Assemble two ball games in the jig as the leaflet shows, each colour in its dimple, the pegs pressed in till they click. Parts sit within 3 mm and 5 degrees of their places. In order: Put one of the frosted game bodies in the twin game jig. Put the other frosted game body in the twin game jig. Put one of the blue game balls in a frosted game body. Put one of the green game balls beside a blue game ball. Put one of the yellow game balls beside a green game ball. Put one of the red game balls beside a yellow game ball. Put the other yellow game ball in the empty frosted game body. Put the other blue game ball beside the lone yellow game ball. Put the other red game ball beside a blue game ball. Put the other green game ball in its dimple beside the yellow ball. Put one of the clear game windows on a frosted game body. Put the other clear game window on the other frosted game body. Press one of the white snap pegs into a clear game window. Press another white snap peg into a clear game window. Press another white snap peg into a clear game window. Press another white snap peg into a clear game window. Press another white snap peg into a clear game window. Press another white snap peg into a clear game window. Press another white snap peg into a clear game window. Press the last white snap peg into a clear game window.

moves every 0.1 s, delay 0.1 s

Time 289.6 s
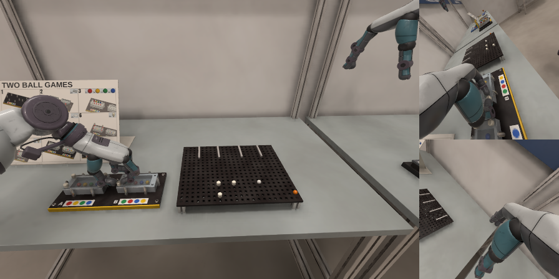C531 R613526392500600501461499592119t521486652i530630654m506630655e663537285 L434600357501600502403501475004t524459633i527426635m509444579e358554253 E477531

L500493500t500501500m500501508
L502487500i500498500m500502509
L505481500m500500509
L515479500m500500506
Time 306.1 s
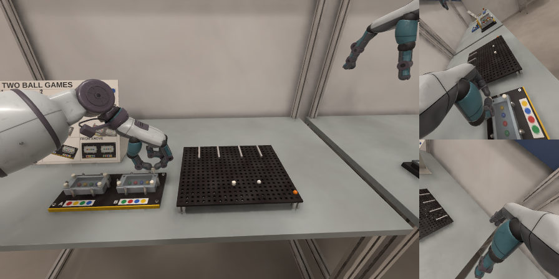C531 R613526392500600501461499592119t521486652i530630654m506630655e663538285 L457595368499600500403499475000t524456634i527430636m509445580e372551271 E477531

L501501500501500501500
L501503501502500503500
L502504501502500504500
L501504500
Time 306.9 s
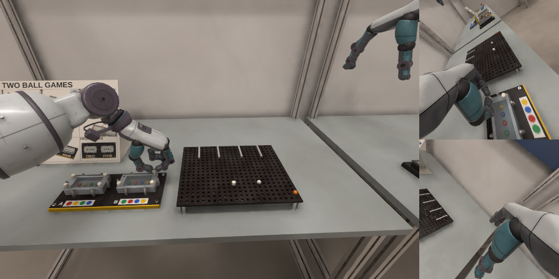C531 R613526392500600501461499592119t521486652i530630654m506630655e663538285 L458597368495600502403496475000t524456634i527430636m509445581e372551271 E477531

Lt501495498i501504498m500500499
Li501505498m500499499
Lt501494497i501506497m500499498
L500503500t501493497i501507497
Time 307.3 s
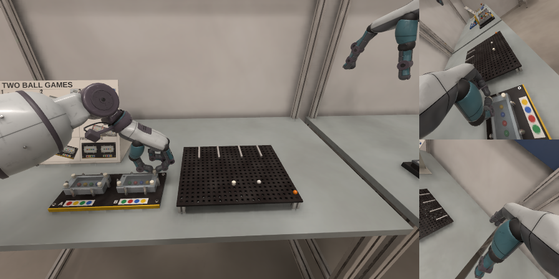C531 R613526392500600501461499592119t521486652i530630654m506630655e663538285 L458597368495600502403496475000t524456633i527430636m509445580e372550271 E477531

L500506500
L500509500
L500510500
L500510500
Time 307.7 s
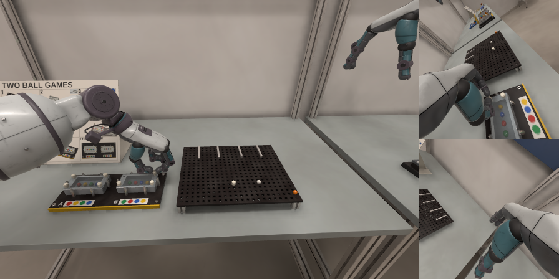C531 R613526392500600501461499592119t521486652i530630654m506630655e663538285 L458599368495600502403496475000t524456633i527430636m509444579e372551271 E477531

L499511500
L499511500
hold
L500505500
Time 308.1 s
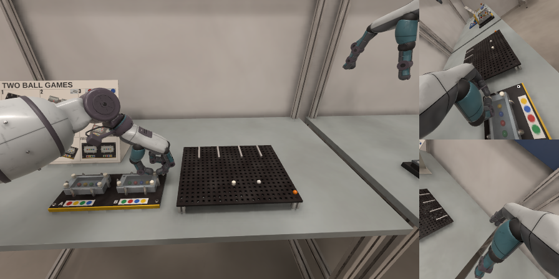C531 R613526392500600501461499592119t521486652i530630654m506630655e663538285 L458600368495600502403496475000t524456633i527431635m509444579e372552271 E477531

L500503500
L500502500
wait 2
L500501500t500494498i501505498
Lt500498499i500502499
Lt500501500i500499500
hold
Lt500502500
Li500498500
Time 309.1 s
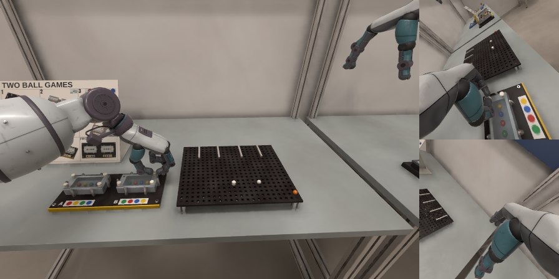C531 R613526392500600501461499592119t521486652i530630654m506630655e663538285 L458600368495600502403496475000t524457633i527430636m509444579e372552271 E477531

Lt500504500i499496500
Lt500506501i499493500m500501504
L500498500t500505500m500500507
L500493500t500501500m500500507
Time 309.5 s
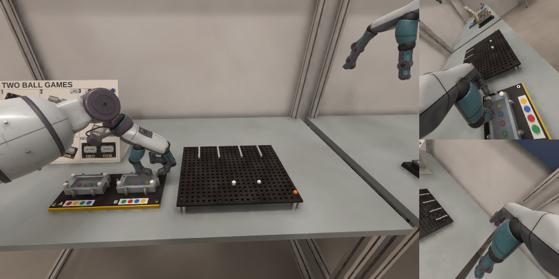C531 R613526392500600501461499592119t521486652i530630654m506630655e663538285 L458600368495600502403496475007t524462634i526424636m509445581e372552271 E477531

L501486500t500498500m500500507
L504480500m500501506e501488502
L514479498m500501505e504486506
L531484495e509489510
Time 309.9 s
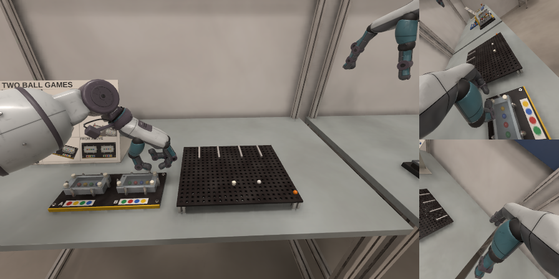C531 R613526392500600501461499592119t521486652i530630654m506630655e663538285 L459594368495600502403496475007t524461634i526422636m509446591e372549272 E477531

L545492493500499500500e513494513
L551496492500496499500m500500501e515494515
L552500492499493498500e515495514
L552500491500492498500
